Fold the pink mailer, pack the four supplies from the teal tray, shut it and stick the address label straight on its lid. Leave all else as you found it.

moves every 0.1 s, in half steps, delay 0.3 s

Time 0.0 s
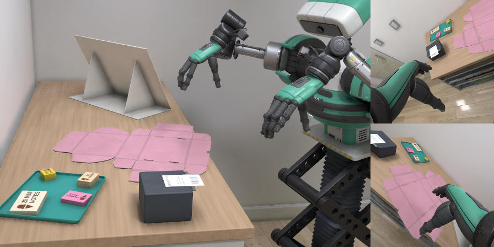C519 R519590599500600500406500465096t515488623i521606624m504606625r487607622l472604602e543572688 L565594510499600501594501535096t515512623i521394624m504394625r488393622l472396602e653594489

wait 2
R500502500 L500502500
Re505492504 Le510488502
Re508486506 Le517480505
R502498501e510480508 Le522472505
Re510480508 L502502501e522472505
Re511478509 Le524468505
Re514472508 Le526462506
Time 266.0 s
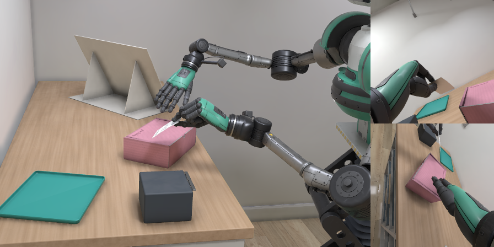C519 R502616622488599507453500412030t556604574i527643597m504654602r482645597l460623585e597584658 L499602546412543520544590503000t515460623i517448625m506455566r490458558l479460553e593611459

L487528601506516502500e477502573
L507542583e492508566
L514534551
L507514520500502500500
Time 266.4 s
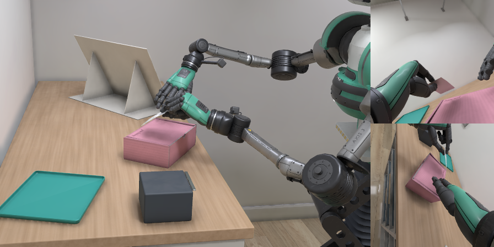C519 R502616622488599507453500412030t556604574i527643597m504654602r482645597l460623585e597584658 L492603568415540535543590501000t515460623i517448625m506455566r490458558l479460553e583612476

hold
hold
hold
hold
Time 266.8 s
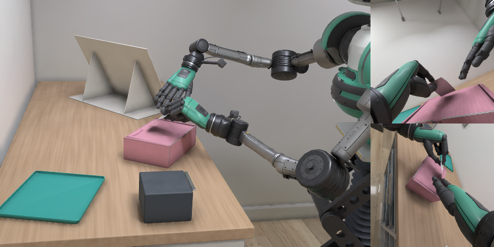C519 R502616622488599507453500412030t556604574i527643597m504654602r482645597l460623585e597584658 L493609579416540538543590501000t515460623i517448625m506455566r490458558l479460553e582613485

R496502490 L503512503494502500500
R491506479 L504524506488504502500
R490508472 L507532503
R491508470 L509532499
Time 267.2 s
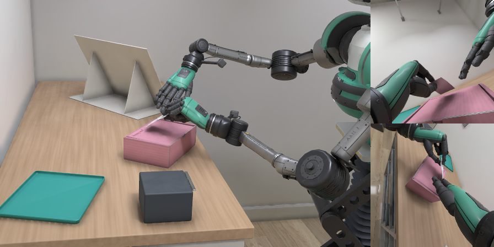C519 R502616622488599507452500412030t556604574i527643597m504654602r482645597l460623585e597584658 L493609579416540538543590500000t515460623i517448625m506455566r490458558l479460553e582613485

R490508472 L510532496
R492508473 L509528495t501498500i501503499r500500501
R491508475 L505516498t500499500i500501500r500501500
R489508474 L500504500498500499500t500501500i500499500r500500499
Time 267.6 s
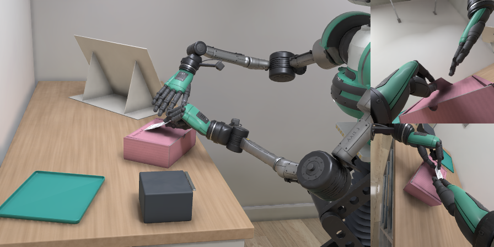C519 R500618617488599507452500412030t556604574i527643597m504654602r482645597l460623585e595585656 L494616580417541538542590495000t515460623i517448625m506455566r490458558l479460553e583613484

R490506472 L499496502t500502500i500499500r500500499
R490506472 L497494501t500499500i500501500
R490506472 L498494499t500500499i500500499
R491508475 L498494499t500503500i499497500
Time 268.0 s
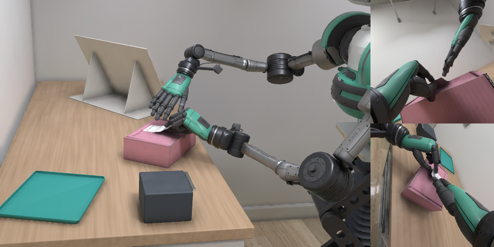C519 R498620611488599507452500412030t556604574i527643597m504654602r482645597l460623585e592586653 L495618579417541537542590495000t515460624i517447626m506455566r490458558l479460553e584614484

R499514482 Lt500508500i499492499m500501503r500500502l500500502
R506522492 L500496500t500510501i499491500m500501505l500502503
R510526497 Lt500510501i499494500m500501505r500503504l501502503
R510524497 Lt500507501m500500505r500503504l501502503
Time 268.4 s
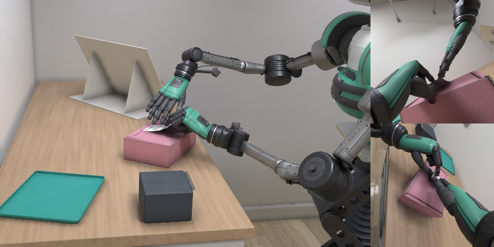C519 R496621606488599507453500412030t556604574i527643597m504654602r482645597l460623585e590587650 L495618579417541537543590494000t515462623i516446625m506455566r490458558l479460553e584614484

R508524497503500497500 Lt500505500m500500502r500502504l500500502
R507524499509500493500m500500499 L500500500t500502500m500500502r500500502l500500502
R504520500m501499501 Lr500500502
R503518499 Lr500500502l500500502
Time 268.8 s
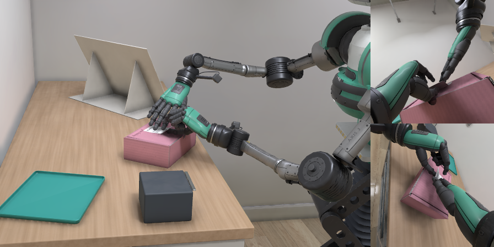C519 R498626605488599507452500412031t556604574i526644596m504655601r482645597l460623585e591589650 L494617579417541537543590495009t515472624i515439625m506457573r490461563l479462557e584614484

Lt501500500m500500501
Ri502497504m503495506 Lt501499500r500499501l500499501
Ri502496505
Rm503494507 Lt501499500
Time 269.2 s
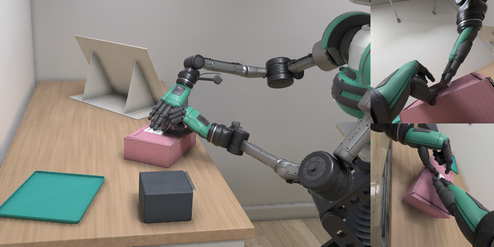C519 R498627605489599507452501412033t556604574i526646593m503658596r482645597l460623585e591589650 L495617580417541537542590495010t514473624i515439625m506457574r490461565l479462559e584614484

Ri502495506m503495507 Lt501498500
Rm504494507 L503500497
Ri502495506m504493508 L511500494
Ri502495506m504491510 L516500492t500498500
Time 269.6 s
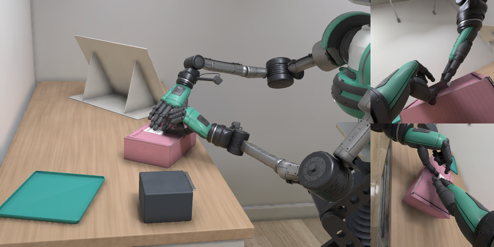C519 R498627605488599507452500412033t556604574i526645594m503657597r482645597l460623585e592589650 L495617579417541537543590494009t515472624i515439625m506457574r490460566l479461559e584614484

Ri502495506m504492509 L519500490t500498500
L519500490
R503518499i502496504m504492509 L519502490
L515492467e509496463
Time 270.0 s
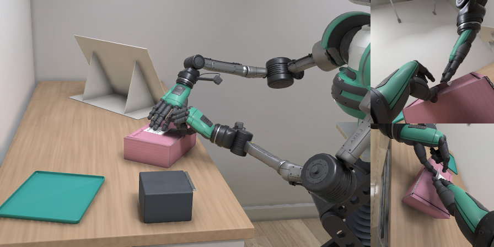C519 R498627605488599507452500412032t556604574i527644596m504656598r482645597l460623585e592589650 L497617578417541537543590495006t515469624i515439625m506457574r490460566l479461559e585614483

Rm504492510 L507472425e511486425
R500506494509498495500i502495505m504491510 L498456389e515474396
R497486481503500497500m504490511 L499450376e521466390
R495474485503500499500 L499460402e519468412
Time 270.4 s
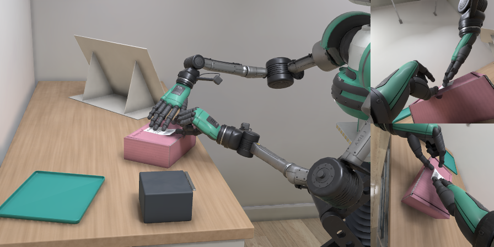C519 R498627605488599506452500412031t556604574i527644596m504656599r482645597l460623585e591589650 L501616573417541537542590495005t516468624i515439625m506457574r490460566l479461559e587615478

R502468505i500500501m504494507 L499478450e509480456
R518472514i498503497m501499501
R536480502i498504496m497505495
R551492482500498500500
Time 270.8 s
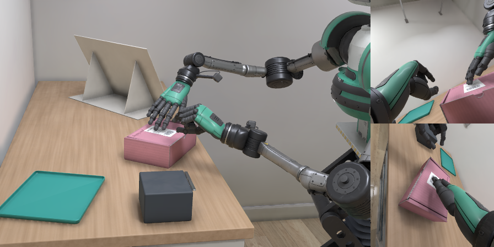C519 R497623603488599506451499413025t556604574i529639601m507647609r482645597l460623585e591589649 L501607552417541537543590494005t516468624i515439625m506457574r490460566l479461559e591609458

R554494473m497506493
R544504477
R522518489m499504495
R505528498m500504495
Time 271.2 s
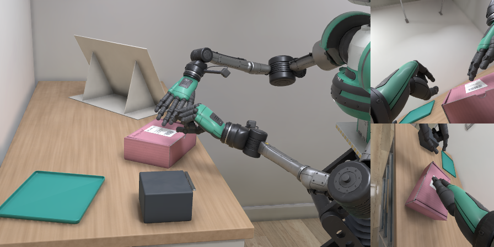C519 R505620602487599507452500412027t556604574i527643597m505649608r482645597l460623585e594588653 L501607552417541537542590494005t515468624i515439625m506457574r490460566l479461559e591608457

R500532500
R502532501502500496500
R504532500507500492500m500503496
R504530500510500491500m500502497
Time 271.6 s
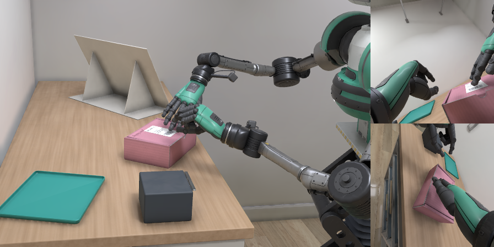C519 R509624600488599507452500412028t556604574i527644597m504649607r482645597l460623585e598589655 L501607552417541537542590494005t515468624i515439625m506457574r490460566l479461559e591608457

Rm501501499
R500508500504500495500i500500499m503500500
R498484499500498500500m504498502
R496464498499498502500i501499501m504498501
